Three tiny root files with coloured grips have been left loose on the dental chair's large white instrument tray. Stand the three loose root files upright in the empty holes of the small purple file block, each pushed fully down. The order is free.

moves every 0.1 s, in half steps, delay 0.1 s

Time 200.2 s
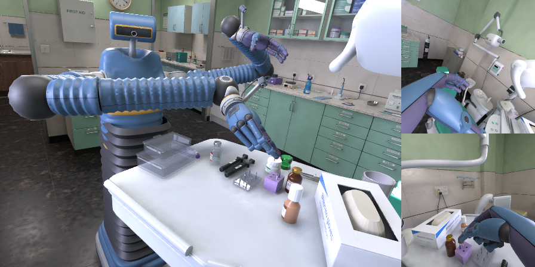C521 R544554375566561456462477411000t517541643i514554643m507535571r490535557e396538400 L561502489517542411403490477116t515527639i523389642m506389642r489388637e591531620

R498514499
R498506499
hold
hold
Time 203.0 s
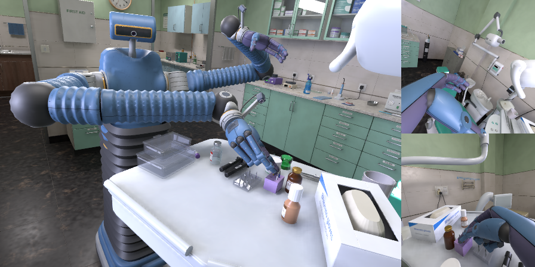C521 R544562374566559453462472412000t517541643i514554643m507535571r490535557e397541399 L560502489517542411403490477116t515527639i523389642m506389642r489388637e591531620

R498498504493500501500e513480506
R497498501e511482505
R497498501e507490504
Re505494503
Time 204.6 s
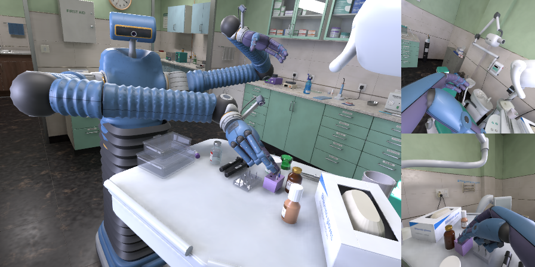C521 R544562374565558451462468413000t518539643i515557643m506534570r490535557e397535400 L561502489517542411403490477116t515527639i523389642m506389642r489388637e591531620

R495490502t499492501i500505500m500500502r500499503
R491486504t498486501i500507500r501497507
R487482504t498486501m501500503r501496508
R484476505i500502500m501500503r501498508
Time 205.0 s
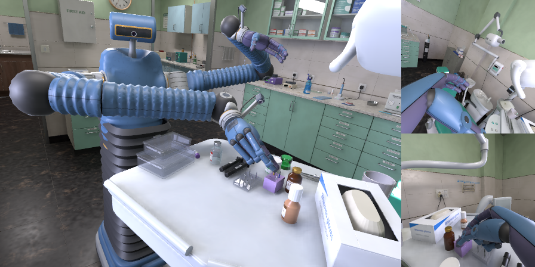C521 R544561374565558451462468413003t517530644i515563643m506534572r491533562e397534400 L561502489517542411403490477116t515527639i523389642m506389642r489388637e591531620

R484468505t498495500i500499500r500499506
R480456508i500497500m500500503
R474444512500496500500m500500503r500500502
R463438520502492501500t498498499i500497499m500500504
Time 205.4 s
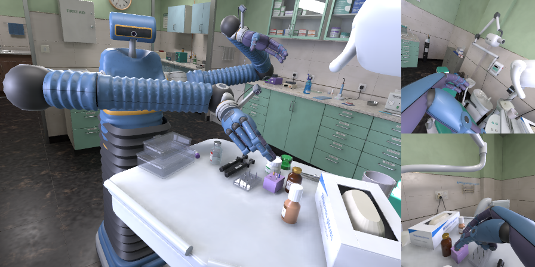C521 R540554376566558451463468413007t517525645i515562643m506532575r491531570e394531400 L561502489517542411403490477116t515527639i523389642m506389642r489388637e591531620

R447446539504488502500
R434458556504484502500t499498499m500501503
R429476567505480503500m500501503
R429488572505480503500m500501503
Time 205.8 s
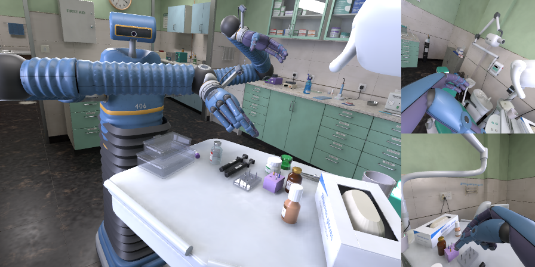C521 R530544386569559459472470409005t517526644i515560642m506532576r491531570e382526399 L560502489517542411403490477116t515527639i523389642m506389642r489388637e591531620

R428496573505480503500m500501503
R428506573505478503500m500501503
R431520571505480503500
R437536564505484503500m500501503
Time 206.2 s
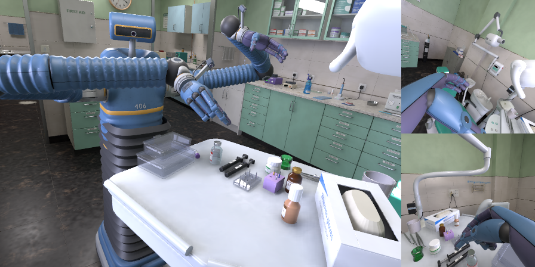C521 R513546404574562473488473405005t517526644i515560642m506532578r491531570e362527397 L560502489517542411403490477116t515527639i523389642m506389642r489388637e591531620

R446550554505488503500m500502503e455524496
R457556541504490502500e466526496
R468550529m500502503e479526496
R476544521e493526496
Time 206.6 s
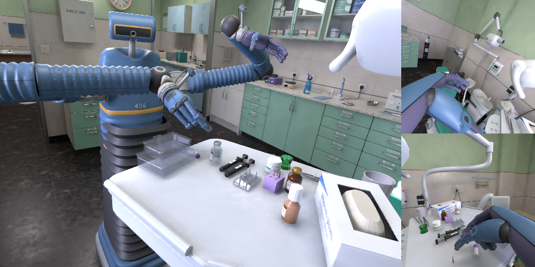C521 R504557413575563479495475403005t517527644i515560642m506533579r491531570e354532397 L560502489517542411403490477116t515527639i523389642m506389642r489388637e591531620

R482528513e496516498
R488516510m500501502
R493506505
hold
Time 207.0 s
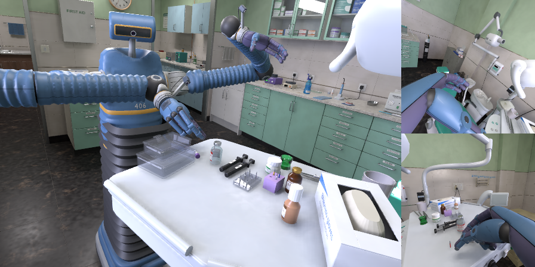C521 R502562415575563480495475403006t517527644i515560642m506534580r491531570e353534396 L561502489517542411403490477116t515527639i523389642m506389642r489388637e591531620

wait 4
Rt499496498
hold
hold
R500500500
R506504501
R513510500t498494499
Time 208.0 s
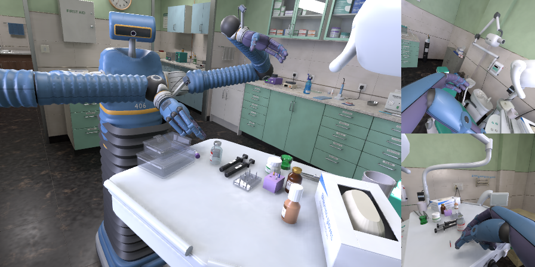C521 R502562415574564480495475403003t517529644i515560642m506534580r491531570e353535396 L560502489517542411403490477116t515527639i523389642m506389642r489388637e591531620

R518514500
R522514500
R522514500
R520510501
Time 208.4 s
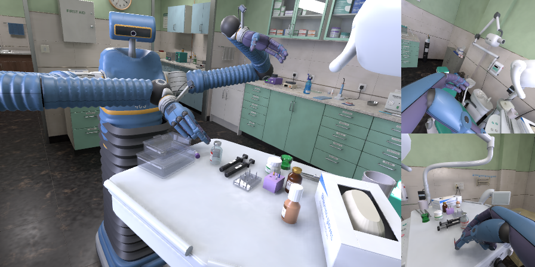C521 R508565415574564480495475403005t517528644i515560642m506534581r491531570e359537396 L561502489517542411403490477116t515527639i523389642m506389642r489388637e591531620

R513506500
R509504500
R506502501
hold
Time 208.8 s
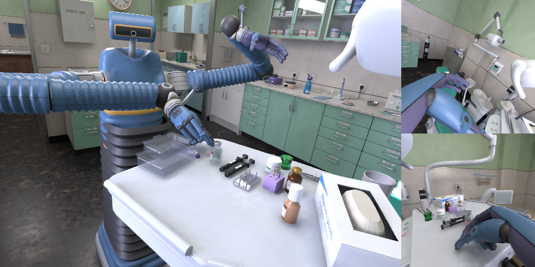C521 R511568415574564480495475403005t517528644i515560642m506534581r491531570e362538395 L560502489517542411403490477116t515527639i523389642m506389642r489388637e591531620

hold
Rt499499498i500501500
Rt499504498i500497500
R498498499t499505498i500496500
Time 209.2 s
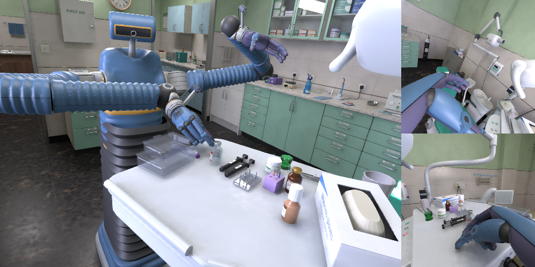C521 R511568415574564480495475403003t517530644i515561642m506534581r491531570e363538395 L560502489517542411403490477116t515527639i523389642m506389642r489388637e591531620

Rt498505498
Rt498503498i500496500
Ri500496500
Ri500495500
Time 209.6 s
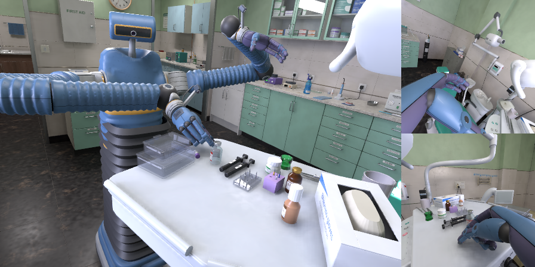C521 R512568415574564480495475403000t517541643i515557642m506535581r491531570e363538395 L561502489517542411403490477116t515527639i523389642m506389642r489388637e591531620

Rt499503499i500496498m500500499
Rt499509498i501492496m500500497r500501497
Rt500514497i502488494m500500496r500500496
Rt500513498m501500496r500500496
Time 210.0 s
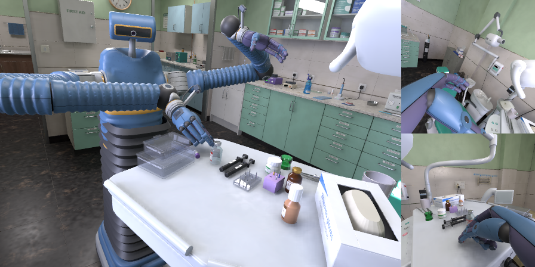C521 R512568415574564480495475403000t517543642i515556642m506535580r491532569e363538395 L560502489517542411403490477116t515527639i523389642m506389642r489388637e591531620

Ri501486494m501500496r500501496
Ri501485495m500500496r500501496
Ri501486495m500500496
Rm500500496r500501497
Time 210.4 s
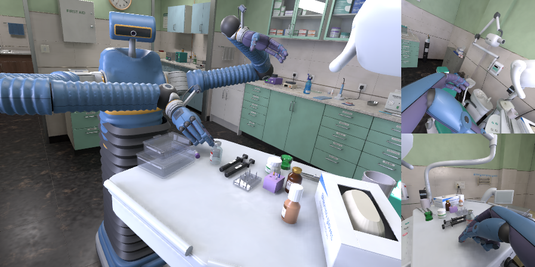C521 R512568415574564480495475403000t517543642i515556642m507535577r491533563e363538395 L560502489517542411403490477116t515527639i523389642m506389642r489388637e591531620

hold
R497490501m500500496r500501497
R498480499r500501497
R499464497
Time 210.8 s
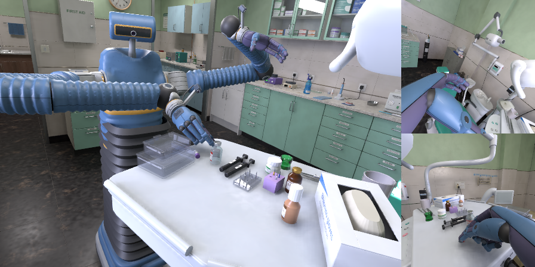C521 R512566415574564480495475403000t517543642i515556642m507535575r491534559e363537395 L560502489517542411403490477116t515527639i523389642m506389642r489388637e591531620

R500450496m500500496r499502498
R504434488500498500500
R508420479501496498500e492462507
R521428462499492497500m500500496
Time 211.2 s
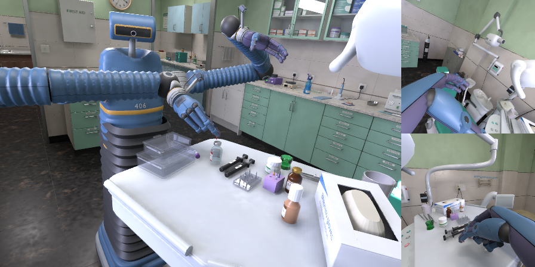C521 R513556413575564481496475403000t517543642i515556642m506535573r490536557e362533396 L561502489517542411403490477116t515527639i523389642m506389642r489388637e591531620

R537448438499490497500
R549472419500490496500
R553488412500490496500m501500496
R554498410500490496500
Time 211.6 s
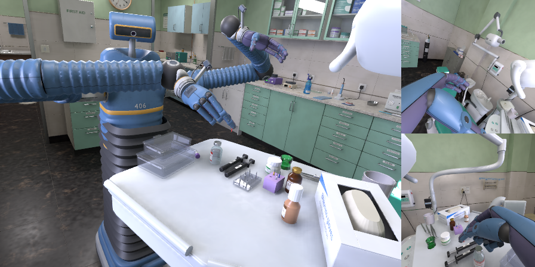C521 R522547400577562486502475403000t517543642i515556642m506534572r490536557e362530397 L560502489517542411403490477116t515527639i523389642m506389642r489388637e591531620

R554500410500490496500e524518496
R552502414500490496500e532514498
R552506419500492496500e537516498
R540522433499494497500
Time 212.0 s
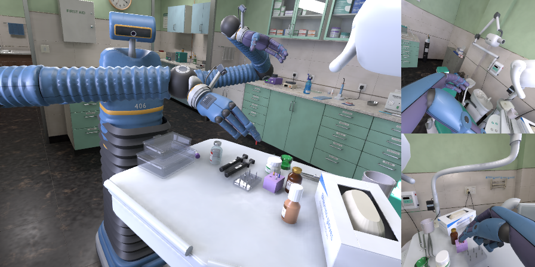C521 R534547381579561492509476403000t517543642i515556642m507534571r490536557e367533396 L560502489517542411403490477116t515527639i523389642m506389642r489388637e591531620

R527538455
R512544475499500497500
R504540487
R499526493
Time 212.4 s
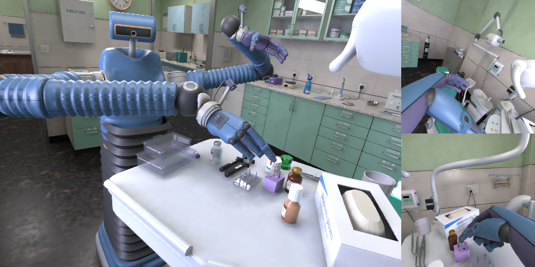C521 R540555372580560493510475404000t517543642i515556642m507534571r490536557e372538396 L561502489517542411403490477116t515527639i523389642m506389642r489388637e591531620

R498514499
R497504501
R497500501
hold
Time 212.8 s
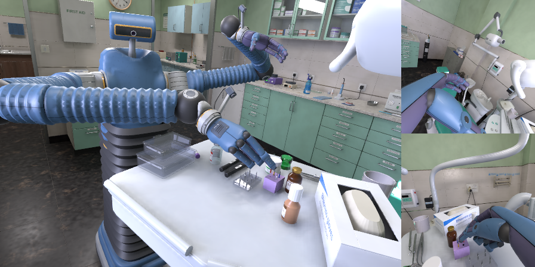C521 R540559372580560493510475404000t517543642i515556642m507534571r490536557e372541395 L560502489517542411403490477116t515527639i523389642m506389642r489388637e591531620

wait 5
R497496501
hold
R497498501
R496502503
R496506503
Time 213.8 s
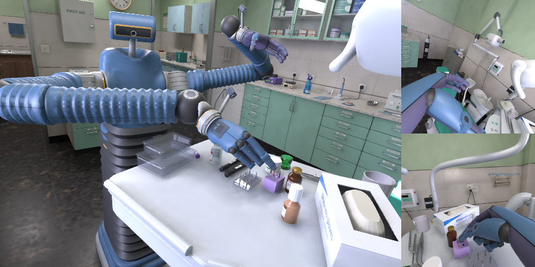C521 R541559371580560493510475404000t517543642i515556642m507534571r490536557e372541395 L561502489517542411403490477116t515527639i523389642m506389642r489388637e591531620

R497506501
R497504501
R498500499
R498500499
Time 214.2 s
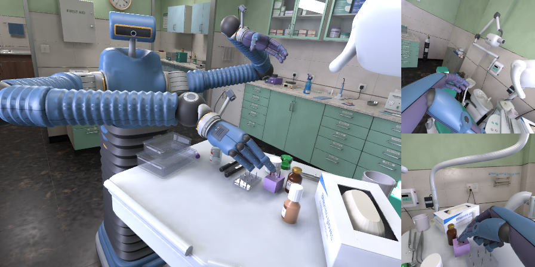C521 R541561372580559493510475404000t517543642i515556642m507534571r490536557e372542395 L560502489517542411403490477116t515527639i523389642m506389642r489388637e591531620

R499500497
hold
R498500499
R498500499
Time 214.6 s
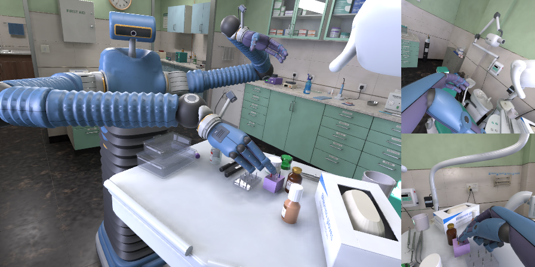C521 R541561371580560493510475404000t517543642i515556642m507534571r490536557e373543395 L561502489517542411403490477116t515527639i523389642m506389642r489388637e591531620

R498500499
Rt498512498i502485494m500500496
hold
hold
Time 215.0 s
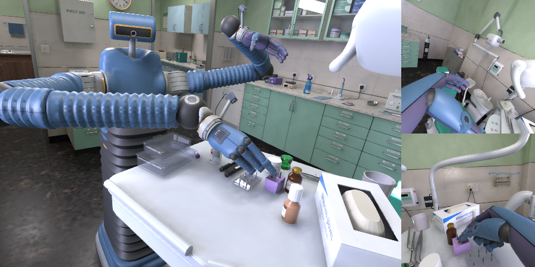C521 R541562371580560493510475404000t516543642i515556642m507534571r490536557e373543395 L560502489517542411403490477116t515527639i523389642m506389642r489388637e591531620

R496498503495500502500
R496500504492500503500
R497500505491500504500
R498500504491500504500
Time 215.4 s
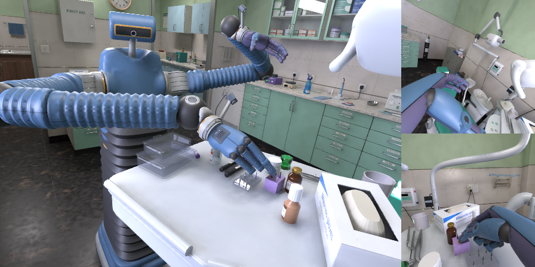C521 R541562371579560491511472404000t516543642i515556642m506534570r490536557e373543395 L560502489517542411403490477116t515527639i523389642m506389642r489388637e591531620

R496500503492500503500
hold
R497500501
hold
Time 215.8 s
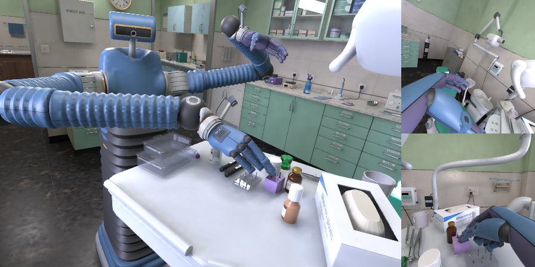C521 R541563372578561488511468406000t516543642i515556642m506534570r490536557e373542395 L561502489517542411403490477116t515527639i523389642m506389642r489388637e591531620

Rt500512498i502486494m501501497
hold
hold
R497496501t500506499i501493497m500500498
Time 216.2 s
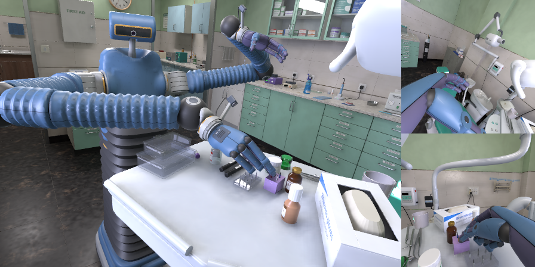C521 R541563372578561488511468406000t516543642i514556642m507534570r490536557e373542395 L560502489517542411403490477116t515527639i523389642m506389642r489388637e591531620

R497494501t499500500i500500501m500499500
R497492501t500499500i500501500
Rm500500499
Rt499499500i500500499
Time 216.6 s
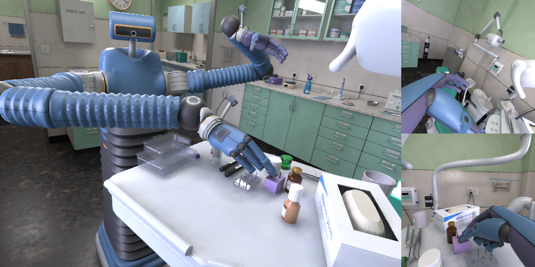C521 R541562372578561488511468406000t517542642i514558643m506533571r490536557e374542395 L561502489517542411403490477116t515527639i523389642m506389642r489388637e591531620

Rt499499500i500501499
Rt499496501i500503500
Ri500502500
R494492499t499493501i501503500m500500501r500499502
